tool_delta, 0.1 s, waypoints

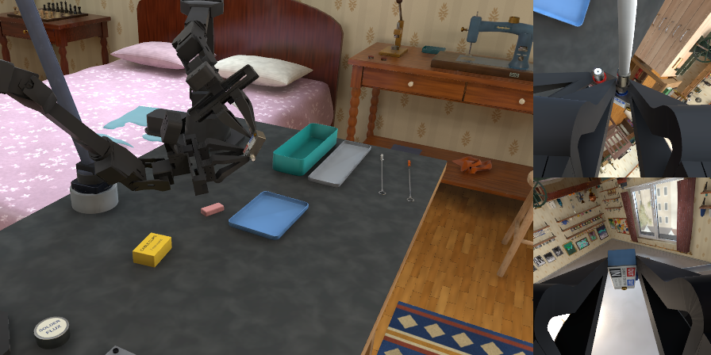R -32 392 910, 96 -15 22, -24 -20 95, 24. L -17 353 934, 61 69 -40, 77 -64 7, 10. Camera 1373, 2 43 90, 100 -4 0

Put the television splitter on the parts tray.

R500500500500500501490 L498498499489499510491
